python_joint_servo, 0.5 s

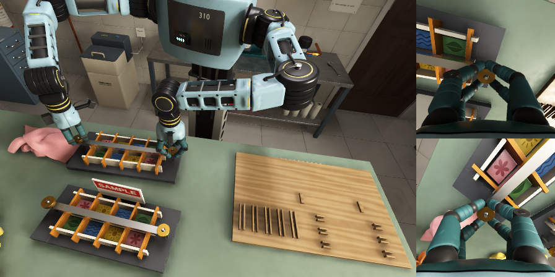R joints 98 47 -114 92 -85 72 166, 510 -239 934, 0 0 -100, 53 85 0, 2, tips 19 -8 130, 19 10 130, -19 11 130, -19 -10 130. L joints 89 30 -102 105 -94 78 -165, 424 64 934, 0 0 -100, -47 88 0, 0, tips 20 6 130, 19 -8 130, -19 -11 131, -19 14 131. Torso joints 742. Base. Camera 802 300 1500, -63 -20 -75, -37 92 7
right.servo_j([1.713, 0.813, -1.986, 1.609, -1.484, 1.255, 2.891])
right.gripper.move(0.002)
right.move_thumb(0.019, -0.008, 0.130)
right.move_index(0.019, 0.010, 0.130)
right.move_middle(-0.019, 0.011, 0.130)
right.move_ring(-0.019, -0.010, 0.130)
left.servo_j([1.557, 0.516, -1.783, 1.840, -1.648, 1.362, -2.888])
left.gripper.move(0.000)
left.move_thumb(0.020, 0.006, 0.130)
left.move_index(0.019, -0.008, 0.130)
left.move_middle(-0.019, -0.011, 0.131)
left.move_ring(-0.019, 0.014, 0.131)
torso.move(0.742)
base.move(0.000, 0.000, 0.000)

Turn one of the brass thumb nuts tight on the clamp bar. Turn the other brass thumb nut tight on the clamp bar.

right.servo_j([1.719, 0.808, -1.997, 1.603, -1.474, 1.249, 2.503])
right.gripper.move(0.025)
right.move_thumb(0.019, -0.021, 0.131)
right.move_index(0.019, 0.020, 0.131)
right.move_middle(-0.019, 0.020, 0.131)
right.move_ring(-0.019, -0.021, 0.131)
left.servo_j([1.551, 0.517, -1.775, 1.839, -1.649, 1.371, -2.507])
left.gripper.move(0.025)
left.move_thumb(0.018, 0.021, 0.131)
left.move_index(0.019, -0.021, 0.131)
left.move_middle(-0.019, -0.021, 0.131)
left.move_ring(-0.019, 0.019, 0.132)
